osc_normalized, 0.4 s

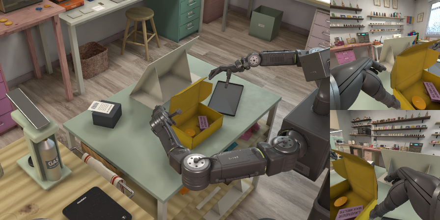R 598 -164 996, 3 66 -75, 96 20 21, 78, tips 13 -7 104, 17 82 106, 4 86 105, -10 86 102, -23 85 87. L 600 204 997, 2 -66 -75, -95 21 -21, 78, tips 13 7 104, 18 -81 107, 4 -86 105, -10 -86 102, -24 -85 87. Base. Camera -224 1139 2027, 52 -58 -62, -74 -68 1

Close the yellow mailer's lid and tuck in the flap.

[0.111, 0.041, 0.032, -0.068, -0.212, 0.194, -0.93, 0.000, 0.000, 0.000, 0.000, 0.000, 0.000, 0.000, 0.000, 0.000, 0.000, 0.000, 0.000, 0.000, 0.000, 0.000, 0.146, -0.023, 0.044, 0.075, -0.228, -0.153, -0.92, 0.000, 0.000, 0.000, 0.000, 0.000, 0.000, 0.000, 0.000, 0.000, 0.000, 0.000, 0.000, 0.000, 0.000, 0.000, 0.000, 0.000, 0.000]
